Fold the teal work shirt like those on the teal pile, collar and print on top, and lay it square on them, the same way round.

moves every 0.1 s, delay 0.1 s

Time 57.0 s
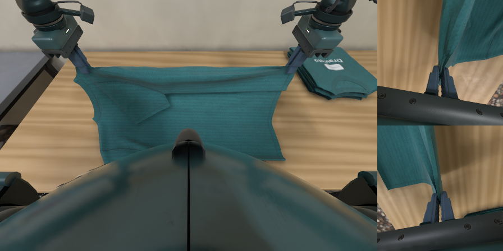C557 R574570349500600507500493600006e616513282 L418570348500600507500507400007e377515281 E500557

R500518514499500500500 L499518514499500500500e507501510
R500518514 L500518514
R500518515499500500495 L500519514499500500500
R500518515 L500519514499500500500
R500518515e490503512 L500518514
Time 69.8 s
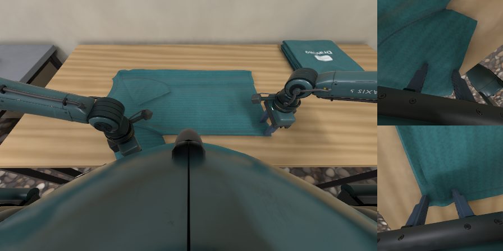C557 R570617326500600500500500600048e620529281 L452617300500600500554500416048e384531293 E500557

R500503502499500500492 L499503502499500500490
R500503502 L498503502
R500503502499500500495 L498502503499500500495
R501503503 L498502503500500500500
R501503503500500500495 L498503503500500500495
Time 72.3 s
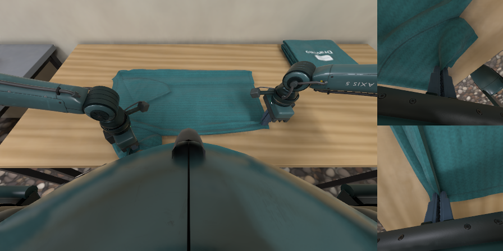C557 R570614331500600500500500600004e619529283 L449611305500600500552500415003e381528290 E500557

R500491502499500500500 L500479507500504500500
R500491503 L500479508500505501500
R500492503 L500479509500505500500
R501492503 L500480510500505500500
R501493503 L500480511500505500500
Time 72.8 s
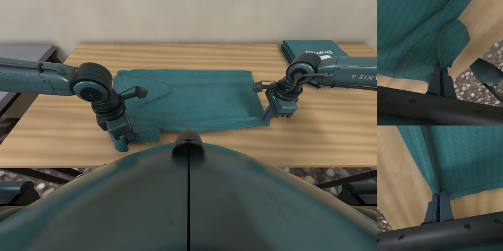C557 R570610332500600499500501600004e619527282 L449600310500600500545500411003e381523289 E500557

R501493503 L500481511500506500500e502487499
R500493503 L500481512500506500500e503489500
R500493504 L500482512500505500500e502491500
R500493504499500500500 L500482513500505500500
R500494504498500500500 L500482514500506500500
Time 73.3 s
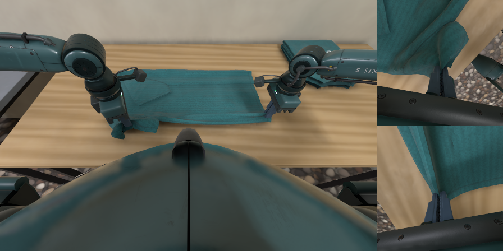C557 R570607334500600499500501600004e619526282 L449591315500600500537500407003e381519288 E500557

R500493504498500500500 L500482515500507500500
R500493505497500500500 L500482516500507500500
R500493505497500500500 L500482517501507500500
R500493506497500500500 L500483518501507500500
R500494506497500500500 L500485518500507500500
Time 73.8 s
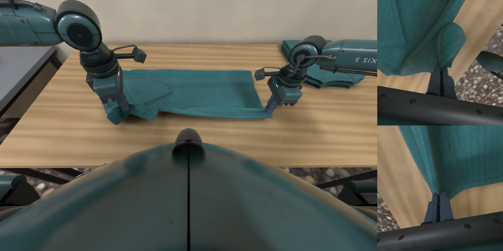C557 R570603336500600495500505600004e617525285 L449582323500600500526500403003e383516289 E500557

R500495506497500500500 L500489519500507500500
R500497506497500500500 L500492520500507500500
R500498506496500500500 L500496520499507500500
R500499506494500500500 L500499520498508500500
R500500506493500500500 L500500520497509500500e512497510
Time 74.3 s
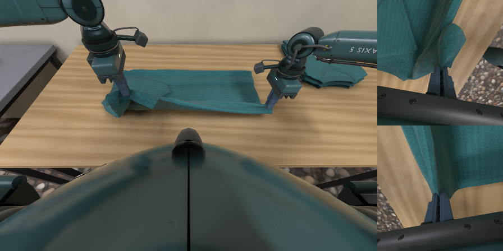C557 R570601339500599488500512599004e614524288 L449577333500600498513498401003e386514292 E500557

R500500507493500500500 L500500520497509500500e512498510
R501500508493500500500 L500500521497509500500
R500499508493500500500 L500500522497509500500
R500500507494500500500 L500500520497508500500
R500499506495500500500 L500500517498507500500
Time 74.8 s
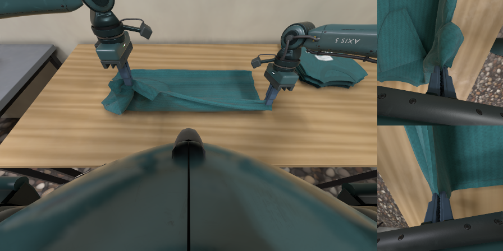C557 R570600343500597475500525597004e608525295 L450577344499600492497492400003e393515298 E500557

R500499504496500500500 L500500513499506500500
R500500503497500500500 L499500510499504500500
R500500502 L500500506
R500500501
hold
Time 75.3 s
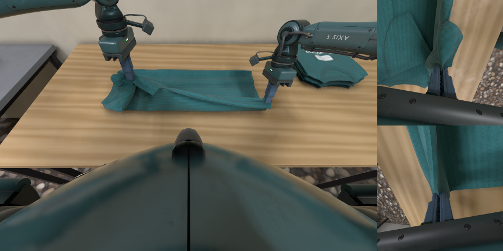C557 R570600345500596470500530596004e605526298 L450577349499599490490490401003e397516302 E500557

hold
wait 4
R500501501498500500500 L500503504499502500500
R500502502497499500500 L500506508499504500500
R500503503496499500500 L500509512499506501500
R500503503495500500500 L500511515499507501500
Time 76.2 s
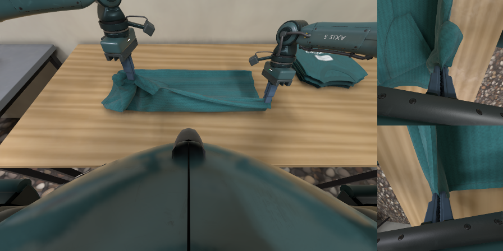C557 R570601345500595468500532595004e604527299 L449579351498599489486489402003e398517303 E500557

R500503503494500500500 L500513516498508501500
R499504503494500500500 L500514516498508500500
R500504503495500500500 L500513515498508500500e515505509
R500504503495500499500 L500513515498508501500
R500504502494500499500 L501514514498508501500
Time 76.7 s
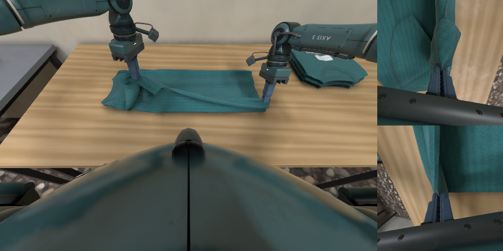C557 R570603347500591459500541591004e599529303 L450585359496599485473485405003e405521308 E500557

R500504502494500500500 L500516513498508501500
R500505502495500500500 L499515513499507500500
R500505502496500500500 L500515512499506500500
R500505501496499500500 L500516512500506500500
R500505501497500500500 L500517511500506501500
